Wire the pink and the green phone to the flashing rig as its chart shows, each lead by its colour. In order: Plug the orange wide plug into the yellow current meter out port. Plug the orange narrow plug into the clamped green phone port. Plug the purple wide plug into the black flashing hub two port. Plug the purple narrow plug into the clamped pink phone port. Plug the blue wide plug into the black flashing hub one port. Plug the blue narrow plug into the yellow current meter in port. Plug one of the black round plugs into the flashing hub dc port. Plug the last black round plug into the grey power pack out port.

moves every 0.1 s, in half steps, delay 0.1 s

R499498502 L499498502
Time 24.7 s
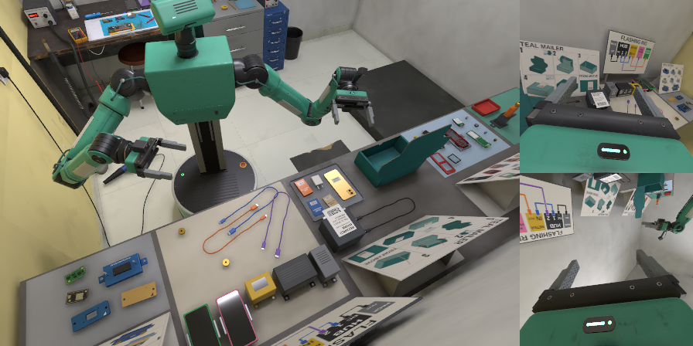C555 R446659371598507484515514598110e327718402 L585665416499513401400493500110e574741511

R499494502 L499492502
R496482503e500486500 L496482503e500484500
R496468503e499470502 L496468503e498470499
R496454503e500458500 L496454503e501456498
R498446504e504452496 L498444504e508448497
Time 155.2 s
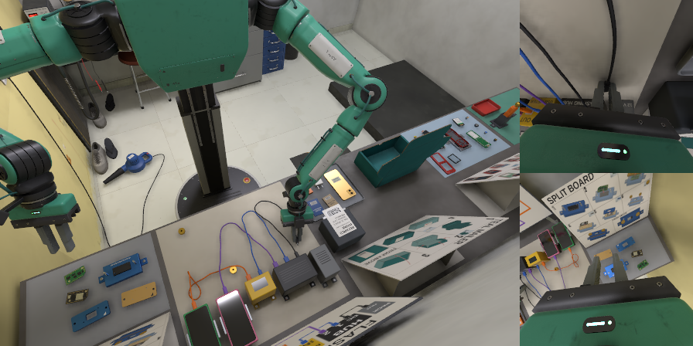C555 R393655304507587451401500487023e309599378 L541748347507587451599499514010e586636420

L503450504499490502500
L507436504500480500500e514468498
L514438503500470500500
L530470499500464500500
L543506495500464500500
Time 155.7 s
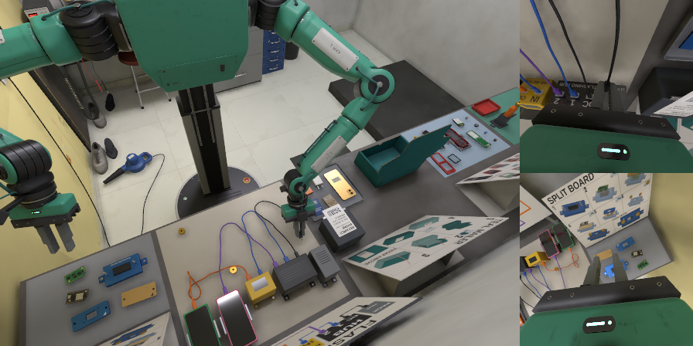C555 R393655304507587451401500487023e308599378 L543736347515587453595500531010e590630422

L542518483500478500500
L529510474500490500500e488500483
L515502478
L506498487
hold
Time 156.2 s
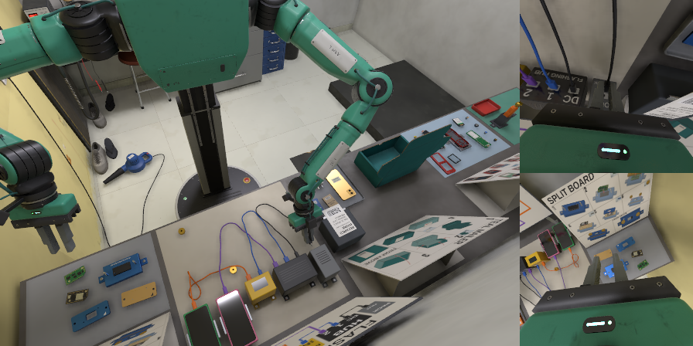C555 R393655304507587451401500487023e309599378 L551739342522587456590500544010e589632420

hold
hold
hold
hold
L503500499498502499500
L504500497498504499500
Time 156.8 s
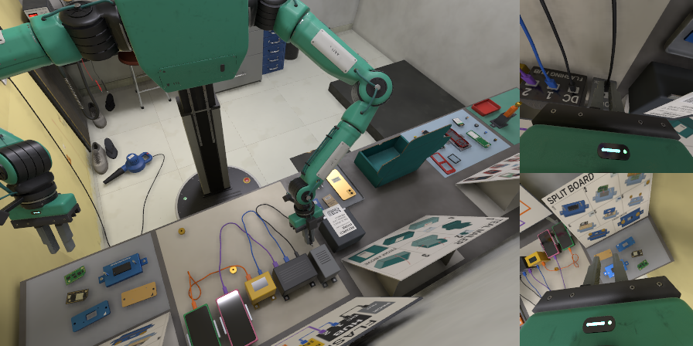C555 R393655304507587451401500487023e308599378 L551738342522587456590500544010e588632420

L504500496
L504498491
L504498491
L505498494
L504498496
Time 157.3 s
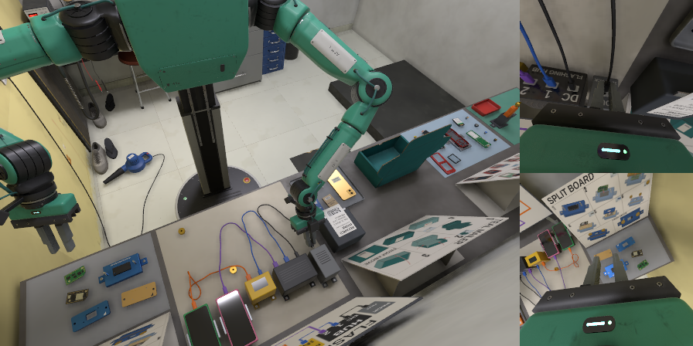C555 R393655304507587451401500487023e308599378 L552739339521587455590500543010e588632419

L503498495
L503498495
L505498494
L507500490
L509500487498500499500
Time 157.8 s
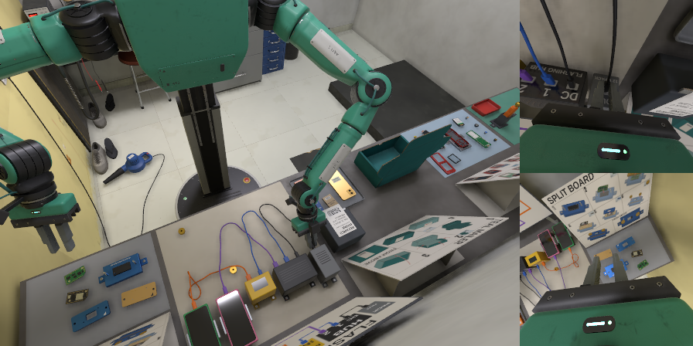C555 R393655305507587451401500487023e309599378 L553739338521587455591500542010e588632419

L510500485
L511500483
hold
hold
L504500496
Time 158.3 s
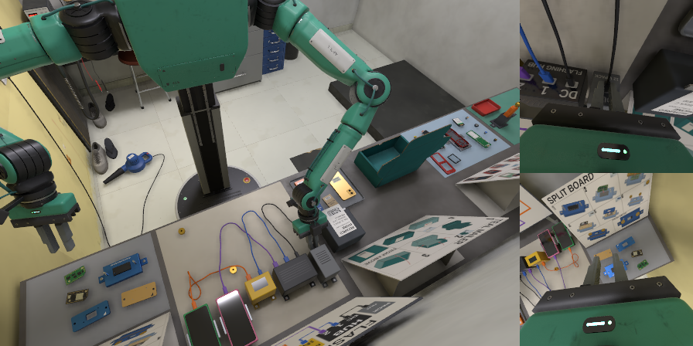C555 R393655305507587451401500487023e309599378 L554739336521587455591500542010e587632418

L503500499
L501500503
L500500504
hold
hold
